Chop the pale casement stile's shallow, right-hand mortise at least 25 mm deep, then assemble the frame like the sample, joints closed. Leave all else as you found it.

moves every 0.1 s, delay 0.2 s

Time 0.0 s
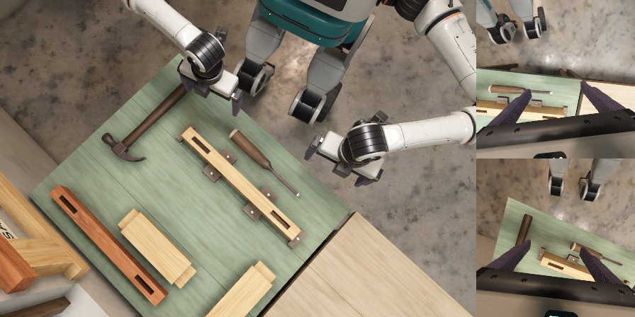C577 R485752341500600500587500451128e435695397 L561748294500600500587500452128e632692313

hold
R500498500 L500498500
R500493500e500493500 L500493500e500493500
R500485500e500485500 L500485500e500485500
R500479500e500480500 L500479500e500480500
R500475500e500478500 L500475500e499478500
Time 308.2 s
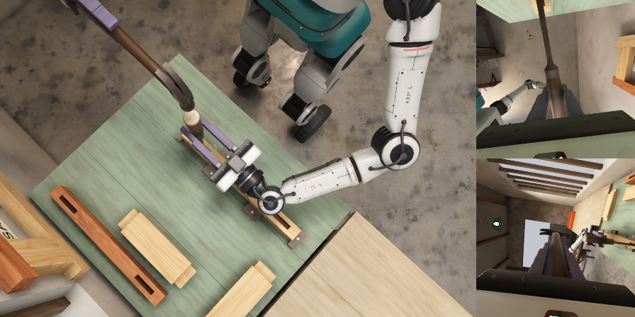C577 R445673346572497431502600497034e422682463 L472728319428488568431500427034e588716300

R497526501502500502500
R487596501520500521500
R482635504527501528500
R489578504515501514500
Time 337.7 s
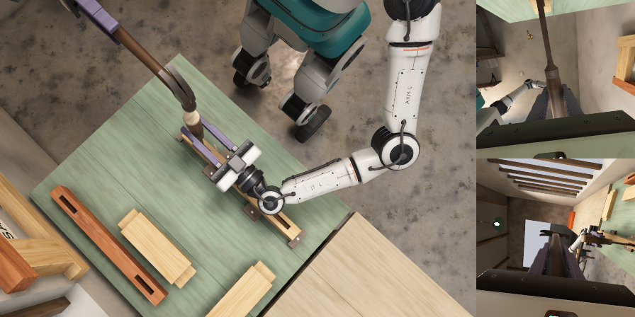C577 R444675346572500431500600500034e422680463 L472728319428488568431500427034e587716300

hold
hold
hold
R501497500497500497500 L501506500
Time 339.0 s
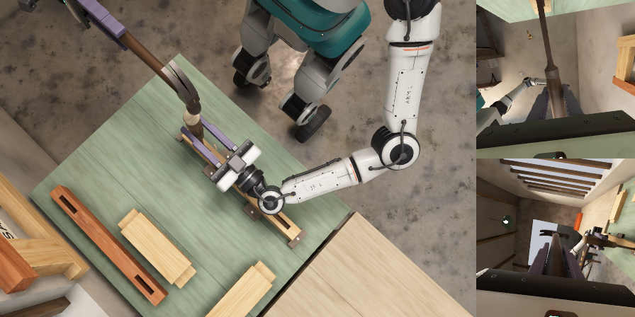C577 R445691347572500431497600498034e423686463 L472728319428488568431500427034e588716300

R508456497497500496500 L501501499
R509427496488500489500e497489500 L500502500
R511405497480500480500e498496496 L500503500
R507425498484500483500e500503495
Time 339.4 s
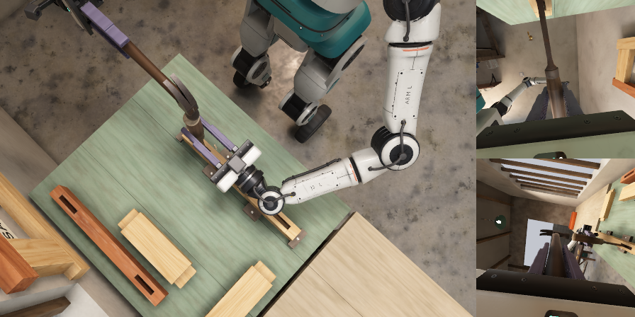C577 R445688347572492431504600492034e423689463 L472730319428489568431500427034e588716300

R501481501495499495500e501504499
R492559501511500511500e501499505 L500504500
R484629504525500527500e500496504
R485616505523500523500e500500500
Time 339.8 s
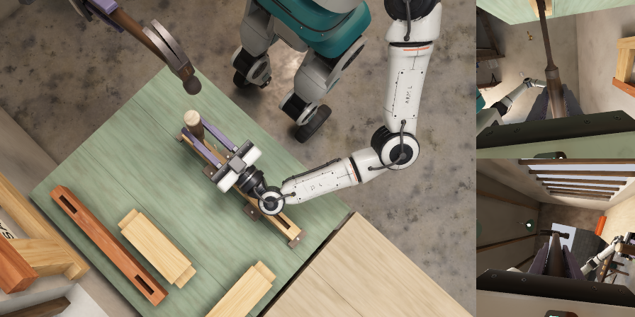C577 R448666346570473434517596479034e423686463 L472730319428489568431500427034e587716301

R496528503504500503500e501505500 L500505500
R502474497502501498500e499491504
R500433493504501499500e495476501
R499427494502500498500e495476498
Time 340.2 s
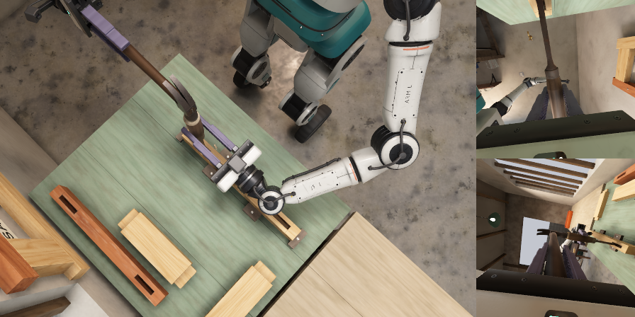C577 R443696348573496431500600495034e423689462 L472730319428489568432500427034e587716301

R500461499e497487497
R499490500e499496499
Re500503499
R500495499
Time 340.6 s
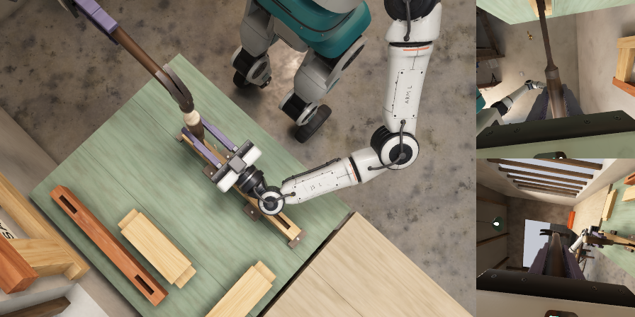C577 R444675346572501431500600501034e421680462 L472730319428488568431500427034e587716301

hold
L500498500500500500500
L500495500
L501493500
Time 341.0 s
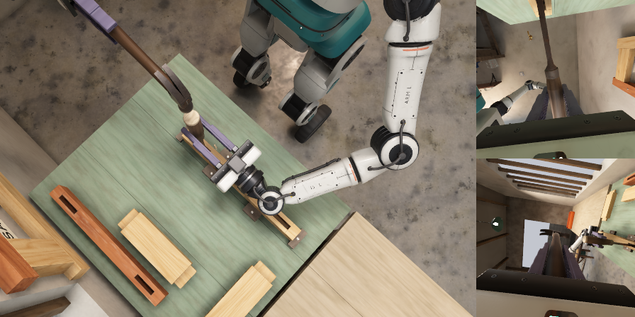C577 R443675346572500431500600500034e421680462 L472730319428488568431500427034e587716301

L502494499501500502500
L502498499502500503500
L501502500
hold
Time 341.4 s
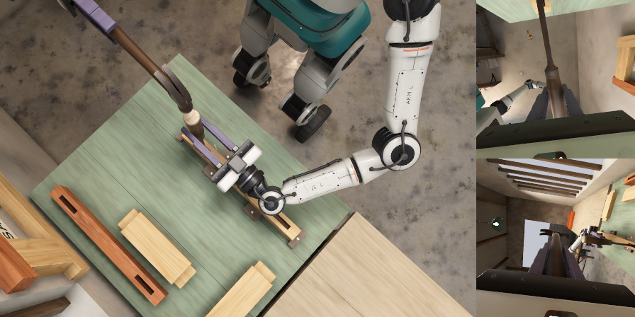C577 R443675346572500431500600500034e421680462 L472728319428487568431500427034e588716300

L501501500
hold
L500500501
L500499501
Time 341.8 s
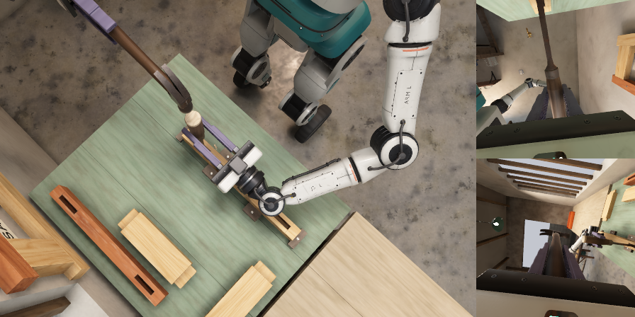C577 R443675346572500431500600500034e421680462 L473729319428485568431500427034e588717301

L500500501
L499502502
L499504502
L499504501
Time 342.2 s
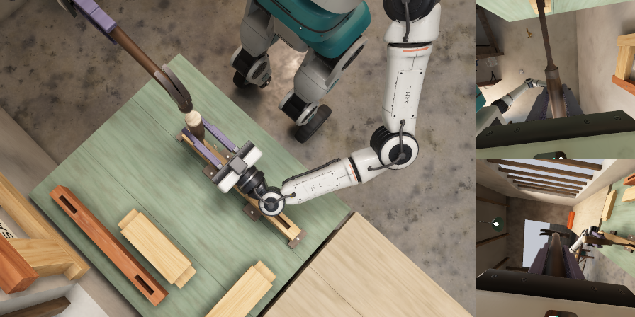C577 R443675345572500431500600500034e421680462 L473729319428486568431500427034e587717301

L500504501
L500505501
hold
hold
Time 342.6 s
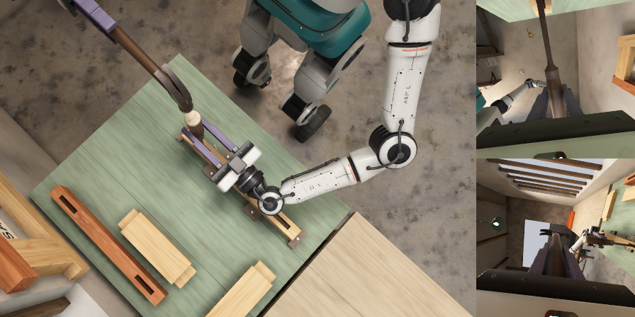C577 R443675346572500431500600500034e421680462 L472730319428485568431500427034e587717301

R514468500483500485500
R525445500471501475500
R516471502
R499525502502499502500
R486595503520499521500
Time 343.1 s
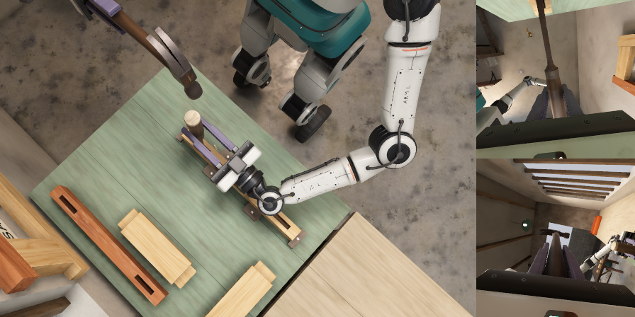C577 R450662346568467434521594475034e423688463 L472730319428485568431499427034e587717301

R480635506527501529500e498491501
R488577505514501514500e499495501
R501501501500501498500e500499502
R507466497497501495500e500495505
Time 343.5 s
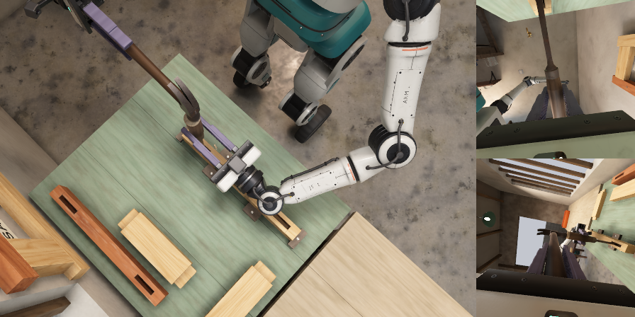C577 R444697347572502431495600497040e423685463 L472730319428485568431499427035e587717301

R509447496494500492500e500495504
R512414496484499484500e500499500
R512407497480500480500e500504496
R505451499489500488500e500504496
